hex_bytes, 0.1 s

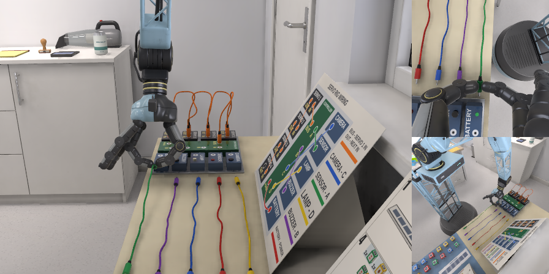R -134 421 989, -2 91 -41, -100 -2 -1, 4, tips 0 -15 158, 30 115 165, 0 12 160, -30 115 165. Base. Camera 463, -1 33 94, 100 2 0

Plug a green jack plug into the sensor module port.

7EF7FF7D77F78D1800FFF8008008008007EB80E8007ED7F68007E8810800800800
